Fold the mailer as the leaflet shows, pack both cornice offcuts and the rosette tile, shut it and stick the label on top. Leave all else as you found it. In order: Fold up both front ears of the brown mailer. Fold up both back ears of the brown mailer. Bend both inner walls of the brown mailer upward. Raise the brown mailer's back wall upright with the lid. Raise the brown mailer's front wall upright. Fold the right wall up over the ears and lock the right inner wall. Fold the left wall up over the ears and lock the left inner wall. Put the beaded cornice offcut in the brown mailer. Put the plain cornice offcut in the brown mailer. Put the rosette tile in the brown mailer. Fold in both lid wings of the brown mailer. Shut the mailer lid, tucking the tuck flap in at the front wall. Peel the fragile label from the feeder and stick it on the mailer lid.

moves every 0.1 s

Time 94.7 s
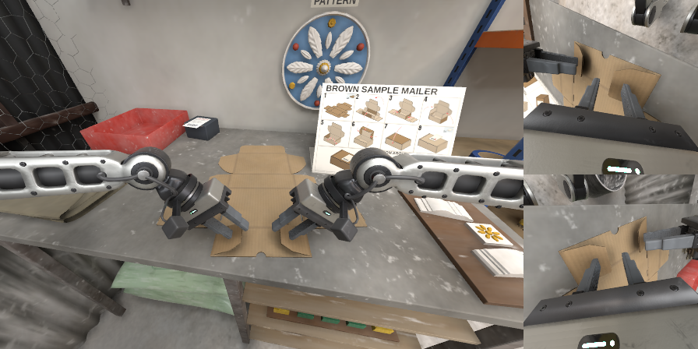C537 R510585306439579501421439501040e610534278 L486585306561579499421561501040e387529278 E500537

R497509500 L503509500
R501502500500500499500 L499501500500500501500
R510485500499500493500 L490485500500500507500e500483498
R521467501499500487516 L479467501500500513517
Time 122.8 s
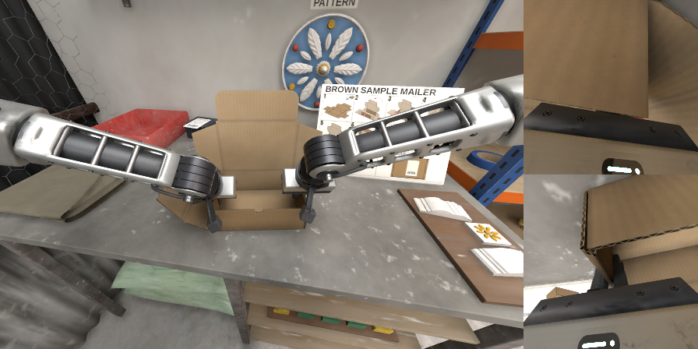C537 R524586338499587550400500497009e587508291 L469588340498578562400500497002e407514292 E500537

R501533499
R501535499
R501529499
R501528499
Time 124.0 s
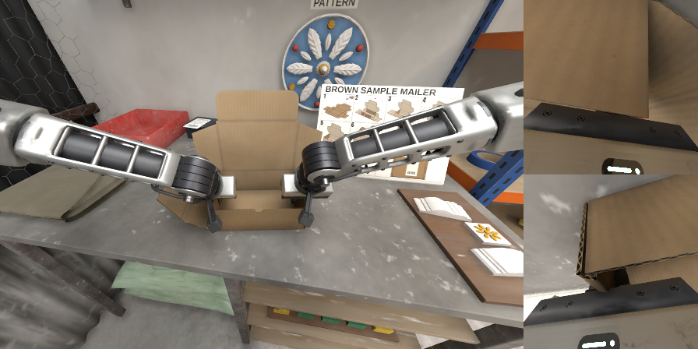C537 R524590337498589546400499497013e587510292 L469588341498578562400500497002e407514292 E500537

hold
R502522502502501499497
hold
hold
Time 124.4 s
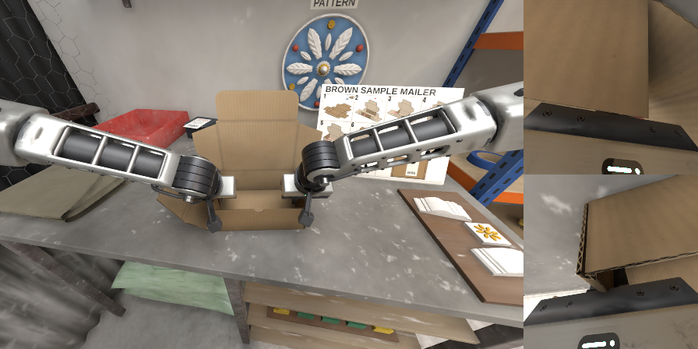C537 R524590337499589545400500497010e586510292 L469588341498578563400500497002e407514292 E500537

R502521503503500499497
hold
R501520503 L501515498501501500520
R500515503e497503503 L501510498
R500509503503500499500 L499500497501501500513
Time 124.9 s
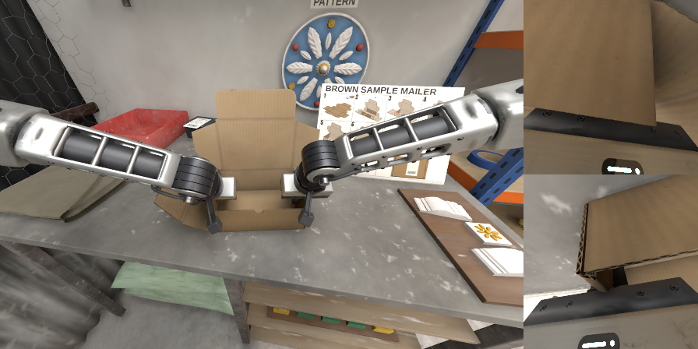C537 R524590336499589545400500497009e586509292 L469588339499579561400500498030e407514291 E500537

R500508503503500499495 L499483488498500499500e494485492
R500508503503500500495 L500467479495499497500
L500459474492499497500
L497460474489500496540
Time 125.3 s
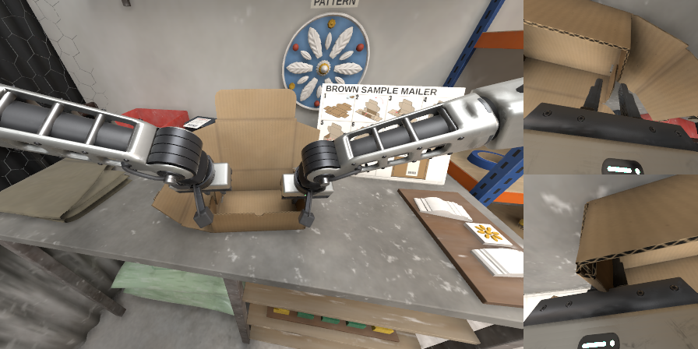C537 R524590336498589545400500496008e586509292 L469574330501584554400503497045e403506285 E500537

L489461482487501492500
L481462491486502487500
L473467501485503483500
L467474508486503480500
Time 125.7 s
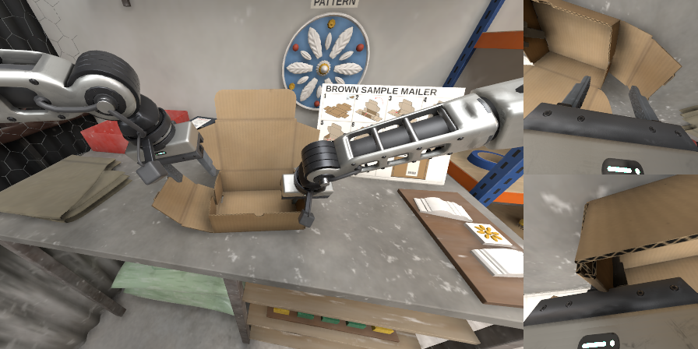C537 R524590336498589545400500496008e586509292 L460559327521591535403523498070e389506272 E500537

L461484511489503479500
L458495509492502479500
L457506506496502480500
L457515504499501481500
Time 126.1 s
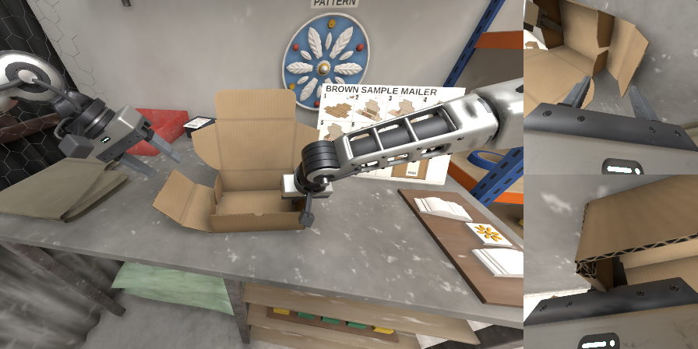C537 R524590336498589545400500496008e586509292 L442557330549583526415552497070e376519258 E500537

L459522503500500482500
L463527502501500482500
L472534503501500484500
L481538504501500488500
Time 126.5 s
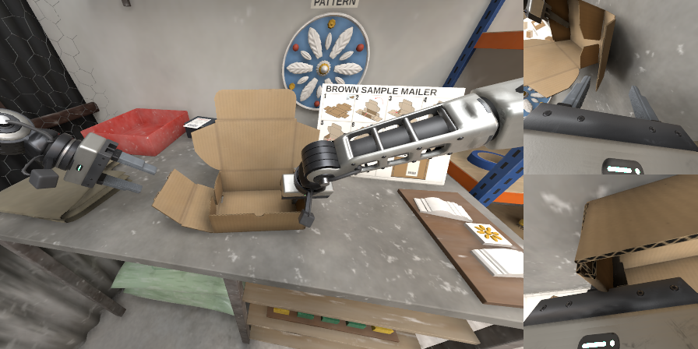C537 R524590336498589545400500496008e586509292 L428569331569568527430572497070e371529247 E500537

L491527503500500493500
L497511501
L500502501
hold
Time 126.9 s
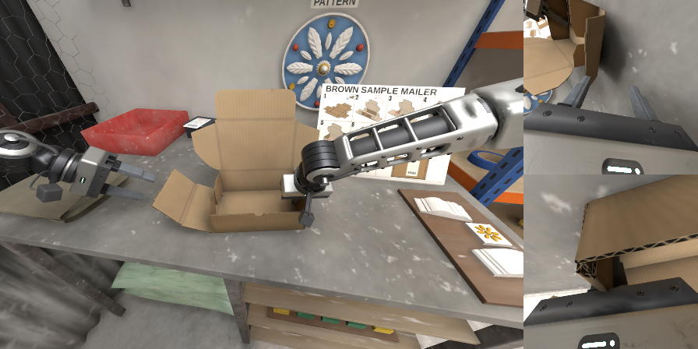C537 R524590336498589545400500496008e586509292 L426574331571565527433575497070e371531247 E500537

L501498500500500501503
L506483495500499506500
L513469491498497511505
L523468492492490513500e503484506
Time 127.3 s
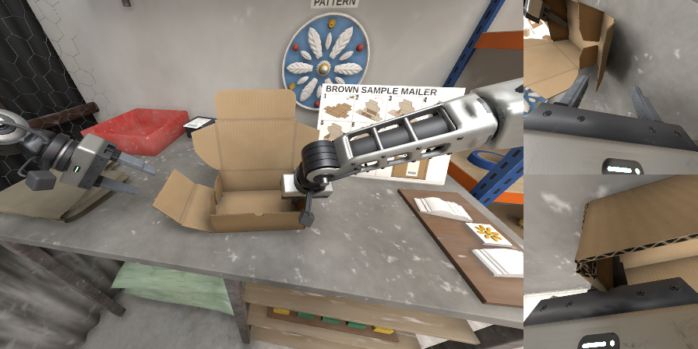C537 R524590336498589545400500496008e586509292 L430565328563572528426567493076e371530246 E500537

L532476494486483513500e508478521
L538482496483480513500e514471532
L541486497482479513500
L539491498482476511500
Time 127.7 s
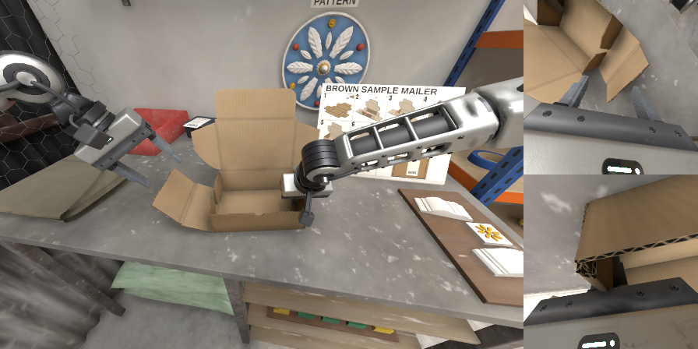C537 R524590336498589545400500496008e586509292 L447557326539589523422545457076e376517258 E500537

L535497499484474510500
L528503501486471508500
L523507501487470507500
L520511501488469506500e530479524
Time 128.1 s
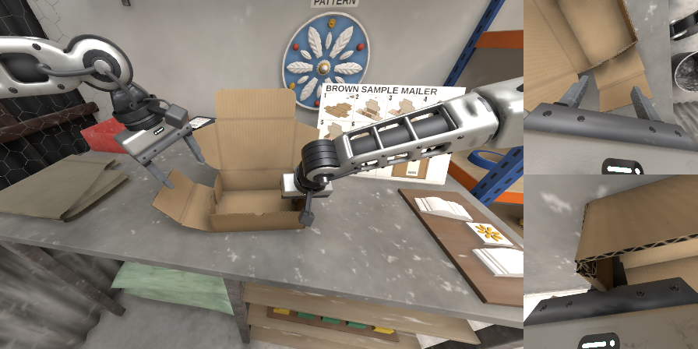C537 R524590336498589545400500496008e586509292 L458559326519597516444524421076e389506272 E500537

L519512502489469506500
L517512502489469506500
L515514502489469506500
L515523504490469506500
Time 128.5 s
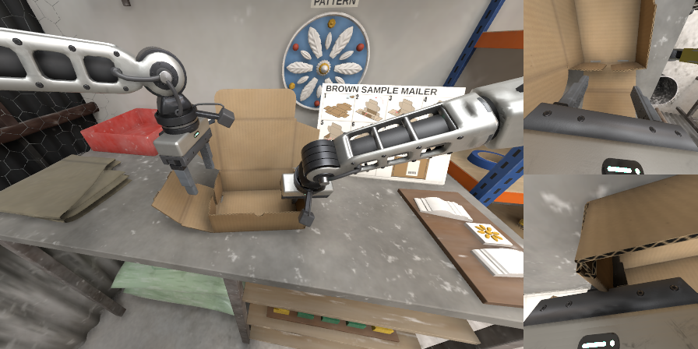C537 R524590336498589545400500496008e586509292 L465564327504600505485506401076e403500282 E500537

L515531505492472505500
L510528504495483503500e519504514
L503520502499494501492
L500513500
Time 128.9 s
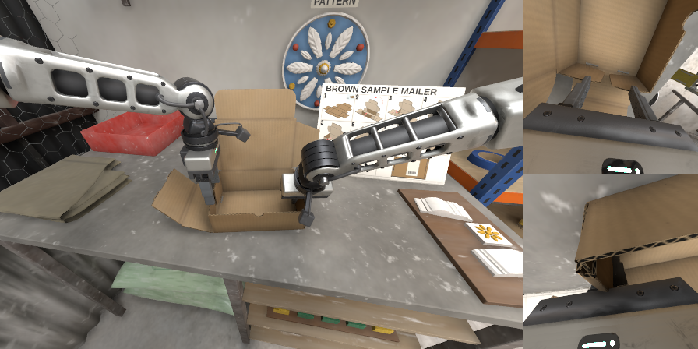C537 R524590336498590545400500496008e586509292 L468574328500600500506500400068e411501288 E500537

L500509500500500499491
L500510500
L500511501
hold
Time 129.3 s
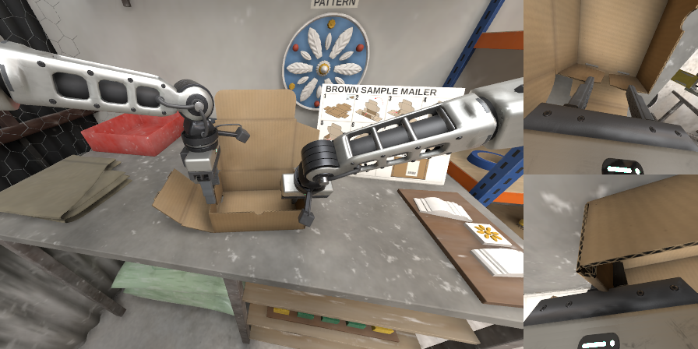C537 R524590337498590544400500496008e586509292 L468575328501600500506500400059e411502289 E500537

hold
hold
R500503504504500500510 L499504500
R500499504504499500504 L499499501500500501519
R500496504 L499498503
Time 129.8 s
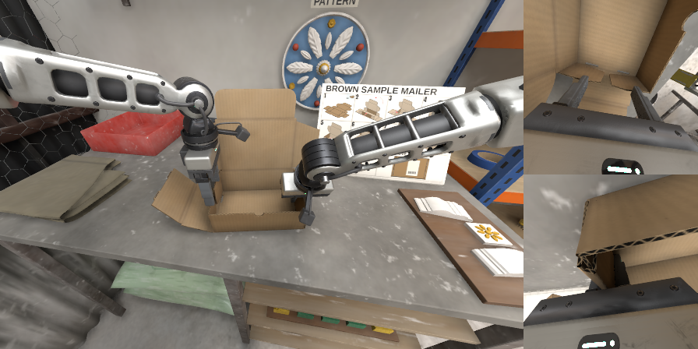C537 R524589337498589546400501495013e586508291 L468574328500600499506499400077e411501288 E500537

R500497503502499500500 L500501504
R500498502 L500506503
L500511501
L499516500
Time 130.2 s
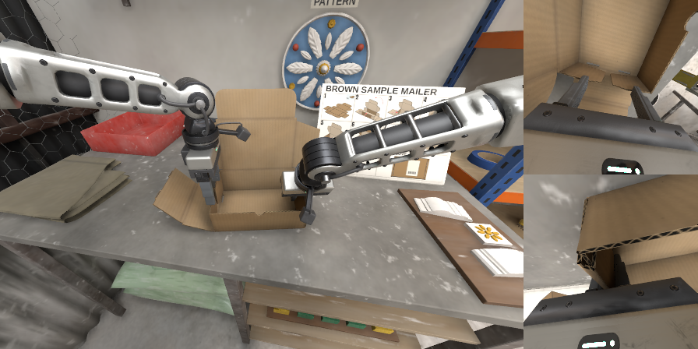C537 R524588337498588547400501494013e586508291 L468574329500600500506500400077e411502289 E500537

L499519500
L499520499
L499520499499501500500
L499520499499501500494
hold
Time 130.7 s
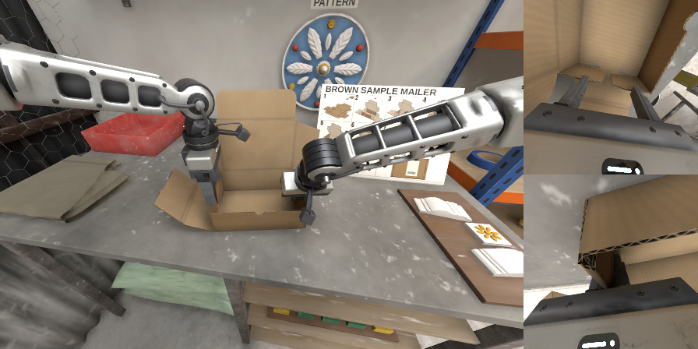C537 R524588337498588547400501494013e586508291 L468575329501600501506501400069e411502289 E500537

L498519499
hold
L498519499499500501492
L498520499
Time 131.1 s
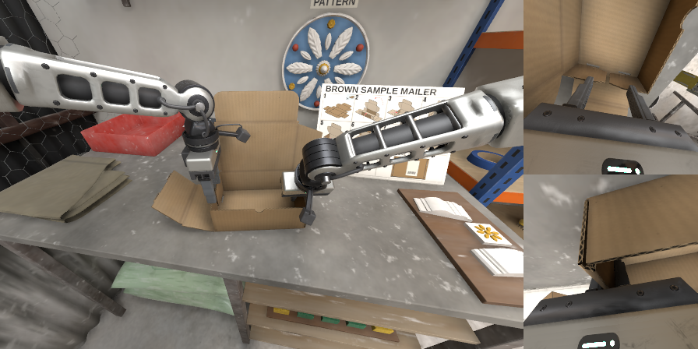C537 R523588337498588547400501494013e586508291 L468575329500600500506500400060e411503289 E500537

hold
hold
R500500503502500500500
R500500504504500500497
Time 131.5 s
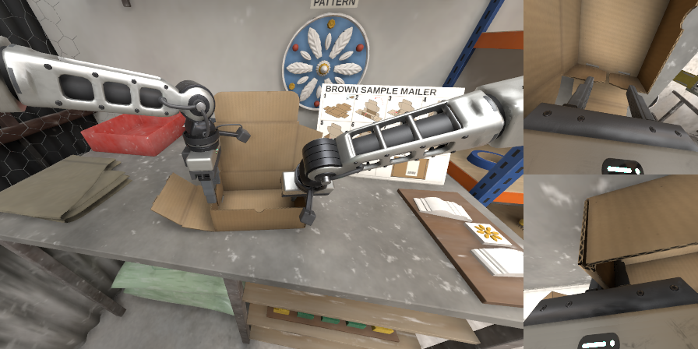C537 R523588338498588548400501494013e586508291 L468575329500600500506500400060e411503289 E500537

R500500504504500500500
R498500503502500501497
hold
R498502502
R499508502
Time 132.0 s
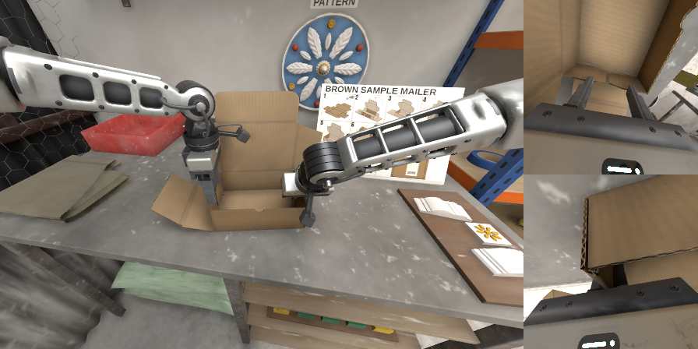C537 R524588338498586551400500495009e587509291 L468575329500600500506500400060e411503289 E500537

R499514502
R499521502
R499527502
R499528502
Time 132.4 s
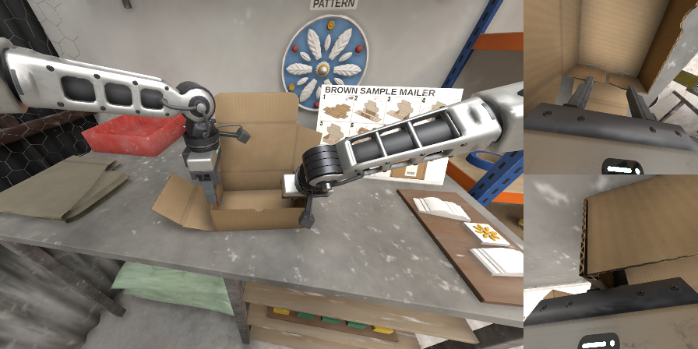C537 R524589339498585552400500495009e586510293 L468576330500600500506500400060e411503290 E500537

hold
R499525502499499500500
hold
hold
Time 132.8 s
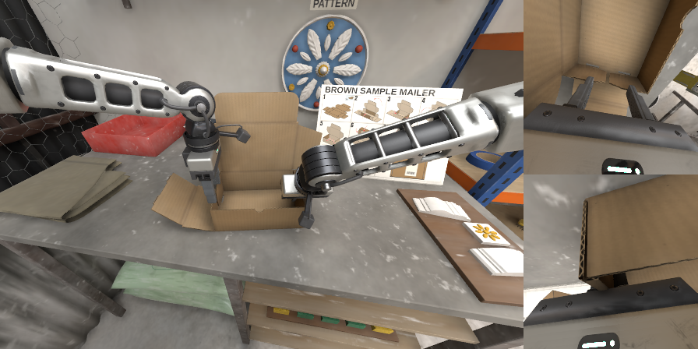C537 R524589339498586552400501495009e586510293 L468575330500600500506500400060e411503290 E500537

hold
R499526500497499500500
R499527499495499500500
hold
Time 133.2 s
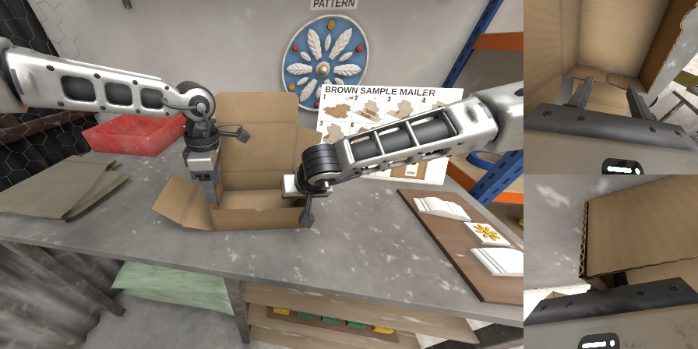C537 R524590338498587549400501495010e586510293 L468575330501600500506500400060e412503290 E500537

R499525501497499500500
hold
hold
R499518502
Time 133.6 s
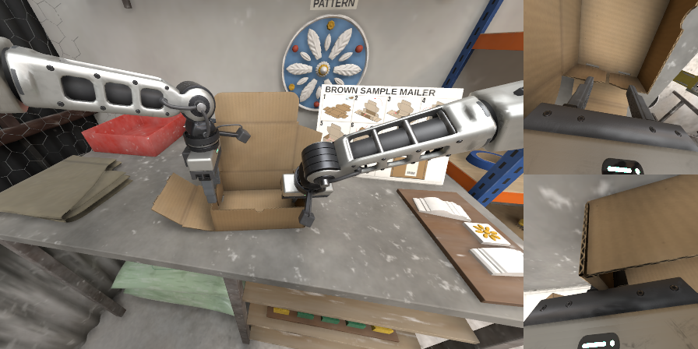C537 R524590338498588547400501495009e586510293 L468575330501600500506500400060e411503290 E500537

R499513502 L498516500
R499512502 L499504500
L499490500501502500510
L494474494504511498500
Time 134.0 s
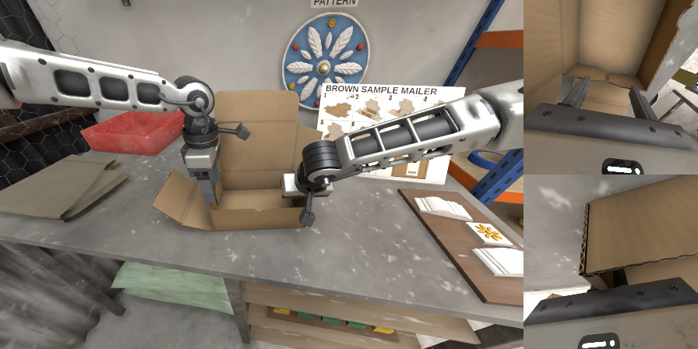C537 R524589337498588547400501495009e586509292 L468572328501600500503500400070e411502289 E500537

L487464489508521496500e473485475
L484472491510528495500
L485483496510531494500
L484488500510532493500
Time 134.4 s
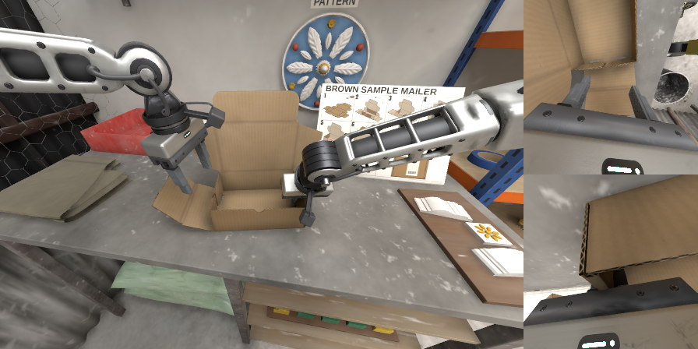C537 R524590337498588547400501495009e586509292 L462561325512599513463516408070e398500279 E500537

L482489501511532493500
L480491501511532494500
L479494502511531494500
L474497504513529492500e471524470
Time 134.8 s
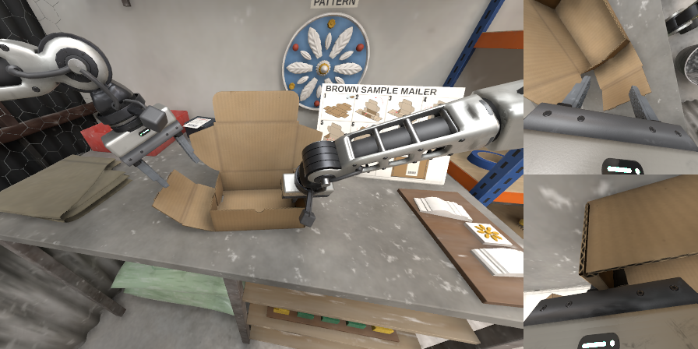C537 R524590337498588547400501495009e586509292 L453556325529593520430535438070e385509268 E500537

L467501505514527490500e470528464
L460509506516525489500
L457515507517522489500
L458520508517521488500
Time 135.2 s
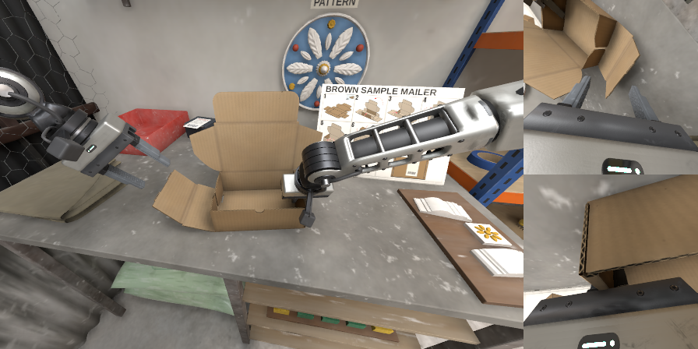C537 R524590337498588547400501495009e586510292 L436560327553581527422559476070e373523252 E500537

L462523509516520487500
L470532509511513487500
L479538508505505488500
L489527505501501493500
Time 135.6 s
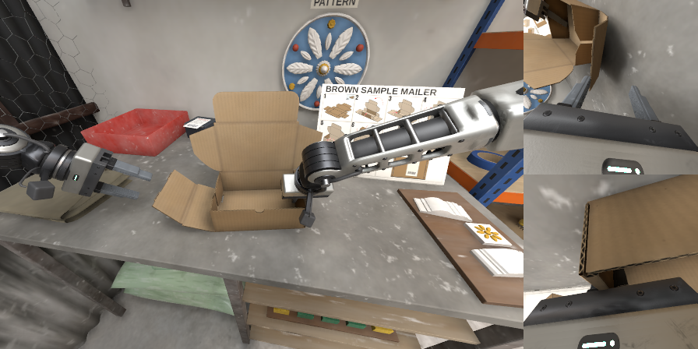C537 R524590337498588547400501495009e586510292 L425573330570565528433574496070e370530245 E500537

hold
hold
L501502501
L501503502500500500496
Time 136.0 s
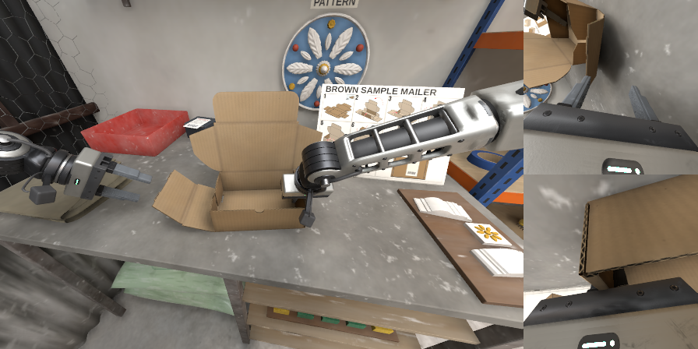C537 R524590337498588547400501495009e586510292 L425574330571565528433574496070e370531245 E500537

L504509502500500499500
L507516501500500498500
L509519501500500498500
Re498506503 L513517502500500497506e501511504
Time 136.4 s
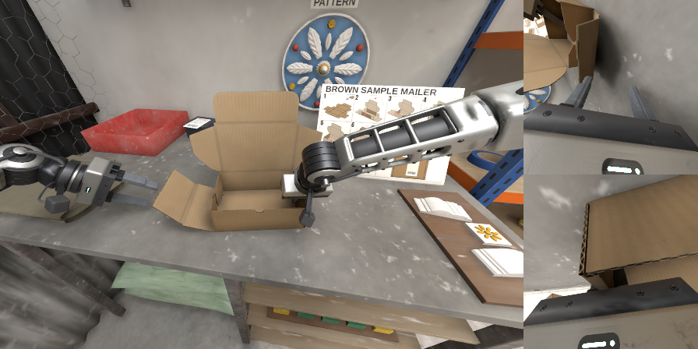C537 R524590337498588547400501495009e586510292 L428580330572563528435576497068e371532246 E500537

L525510503500500494500
L536504503500499492500
L542497504501499492500
L542495504501498492500
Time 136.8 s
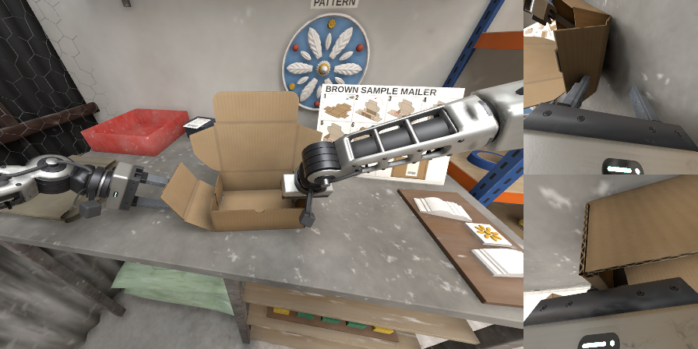C537 R524590337498588547400501495009e586510292 L443580331578554530444583497072e372535250 E500537

L541493504502498493500
L539491504502497495500
L538489505502496499497
L536488505502495504490e506487519
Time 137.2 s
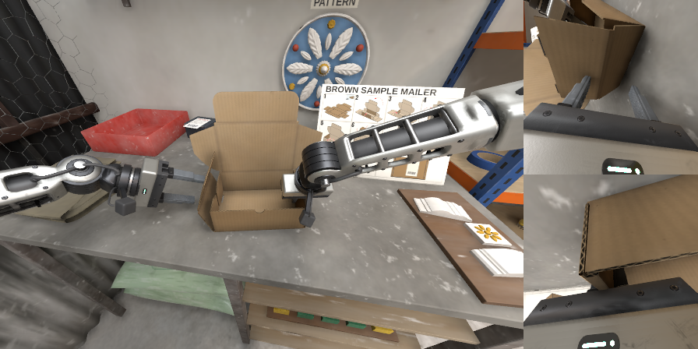C537 R524590337498588547400501495009e586510292 L460576332579550536448585497062e374536256 E500537

Re497505503 L531489505503495511500e510475523
L525492505503495518494
L519498505503495522500
L515503506502495523500
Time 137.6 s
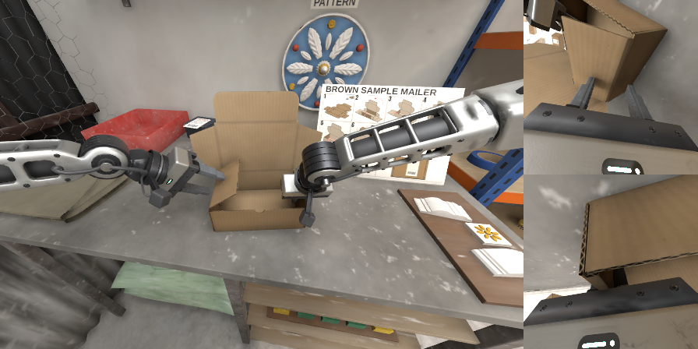C537 R524590337498588547400501495009e586509292 L470573334561566543428569497056e379523266 E500537

L511508505501496524500
L509512505501497525500
L506515505501498525500
L504518504501498525496e537480529
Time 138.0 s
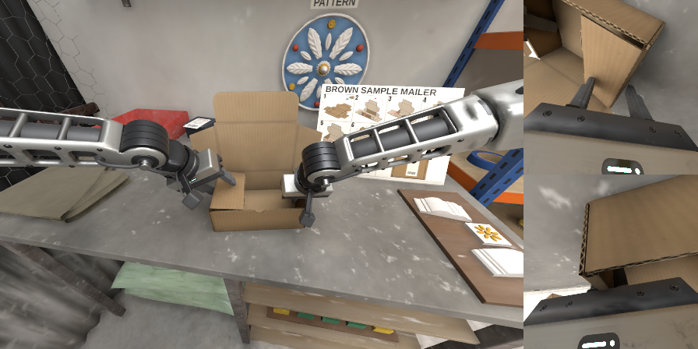C537 R524590337498588547400501495009e586509292 L473577335533582547408539495056e391513278 E500537

L501521503501498525500
L499522503500499524469
L493522502499500519500
L496520499498502512490
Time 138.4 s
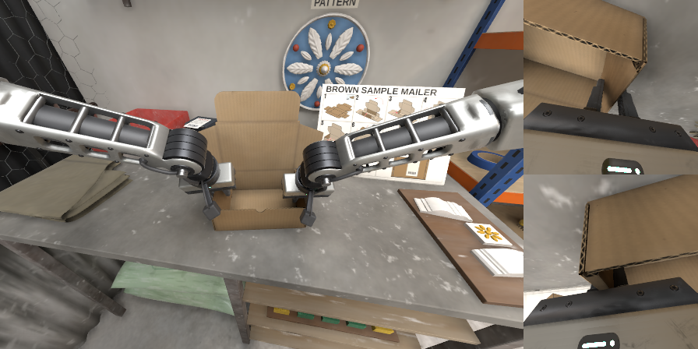C537 R524590338499588547400501495009e586509292 L470583336504587549400507494020e405507288 E500537

L494518499498501508491
L494517499498500506495
L495513500
hold
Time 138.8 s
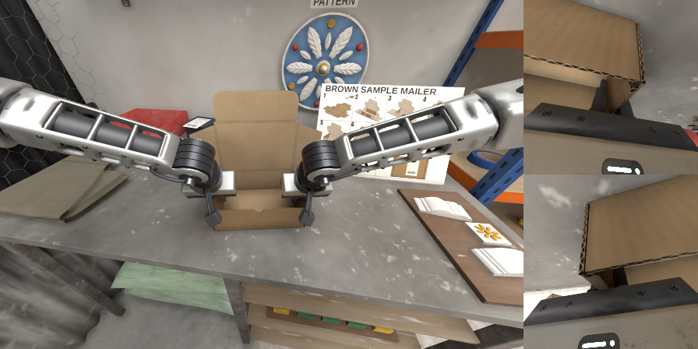C537 R524590338498588547400501495009e586509292 L469587335498588548400500495015e409507290 E500537

hold
hold
hold
R500501501500500500500 L500501501500500500500
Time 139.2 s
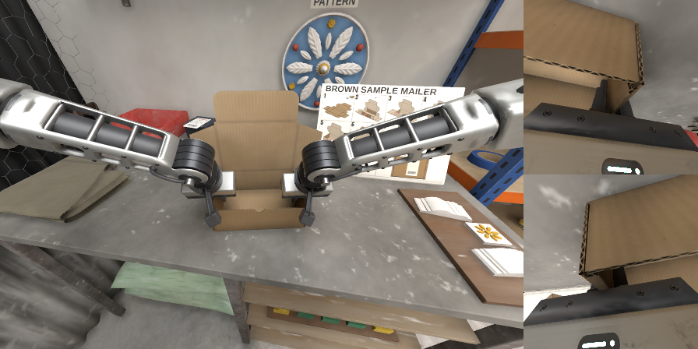C537 R524590337498588547400501495009e586509292 L469587335498588548400501494014e408507290 E500537

hold
hold
hold
hold
L499501500499500500497
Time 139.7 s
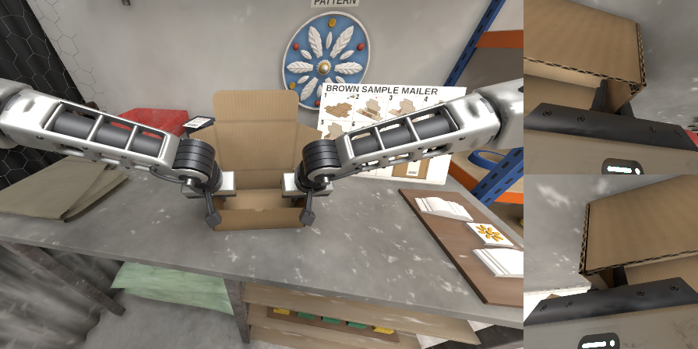C537 R524590337498589546400500495009e586509291 L469587335498588548400501494014e409507289 E500537

L498501500498500500500
L498501500
L499501500499500500497
hold
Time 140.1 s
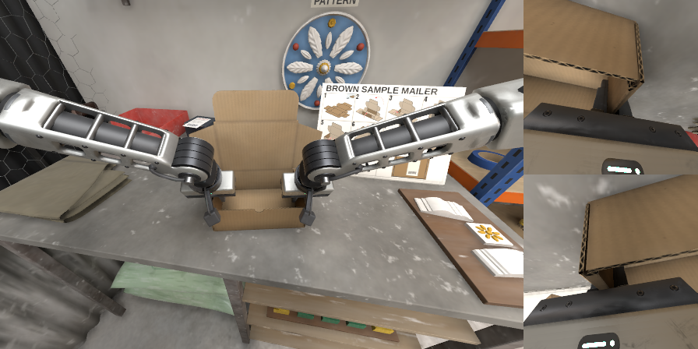C537 R524590337498589546400500495009e586509291 L469587335498589546400501495011e408508289 E500537

L499502500
L499508500500500501500
L499515500
R500501501 L499520500
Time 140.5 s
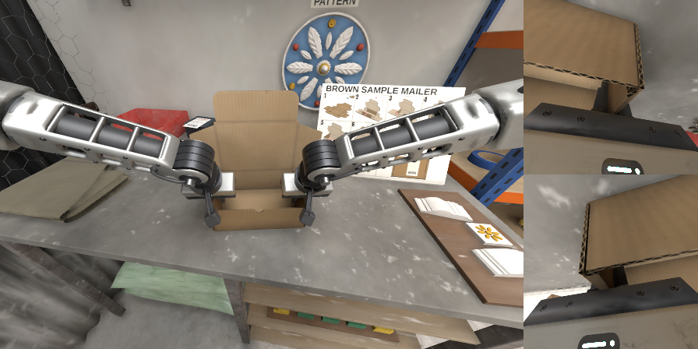C537 R524590337498589546400500495009e586509291 L469589335498588547400500495011e408508290 E500537

L500521500499500500497
L500522500
L499523500500500500507
L499524500
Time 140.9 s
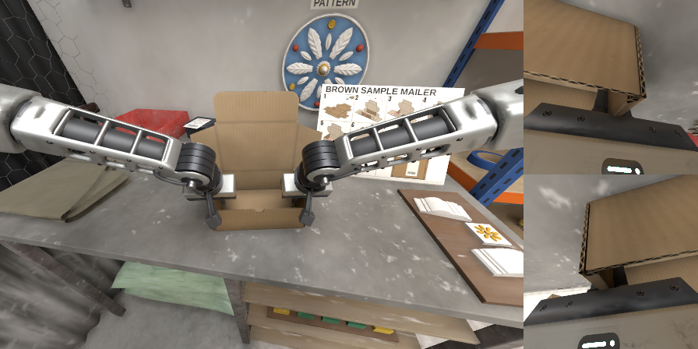C537 R524590338498589546400500495009e586509292 L469590336498589546400500495011e409510291 E500537

hold
hold
hold
hold
hold
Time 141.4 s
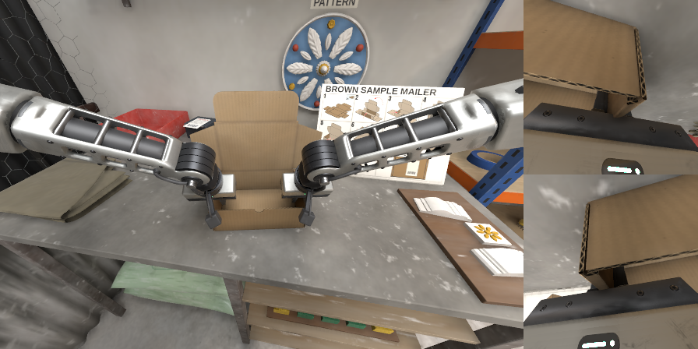C537 R524590338498589546400500495009e586509292 L469590335498589545400500495010e409510291 E500537

L500513501501501500510
L500504501502501500500
L500497503505501501500
L500493504507500501494
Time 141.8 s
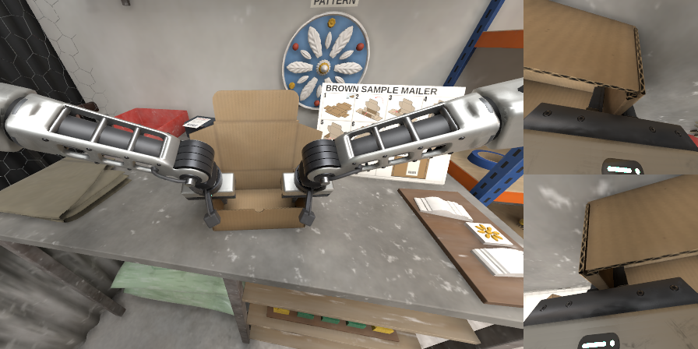C537 R524589337498589546400501495009e586509291 L469589335498589546400500496020e408509290 E500537

L500495503506500500500
L500498501504500500495
hold
L501500500501500500497
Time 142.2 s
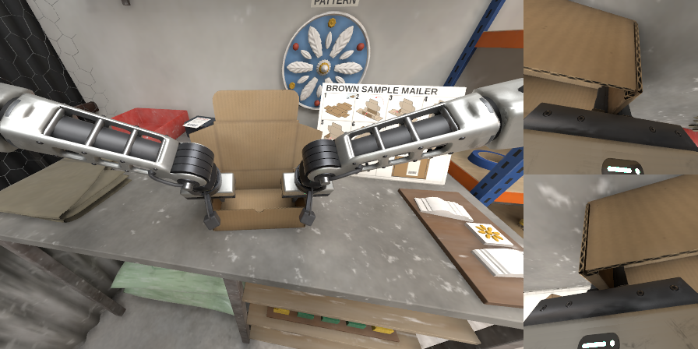C537 R524589337498589546400501495009e586509291 L469588335498586550400500495009e408508289 E500537

L501500500500500500500
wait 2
L501507500
L501514500
L500520500e504507505
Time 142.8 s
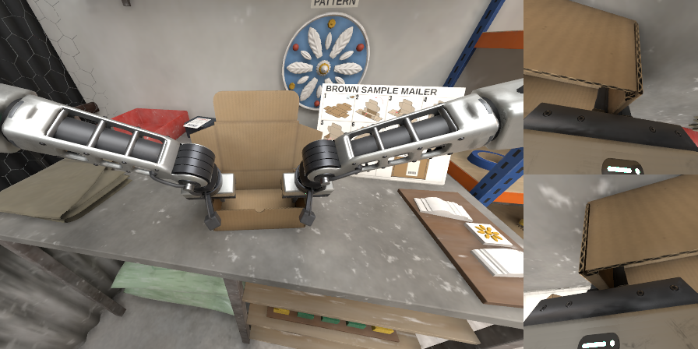C537 R524590337498589546400501495009e586509292 L469588336498586551400500495009e408509290 E500537

L500525499498500500500
L500527498496500500500
L500528497494500499500
L500526498496500499507
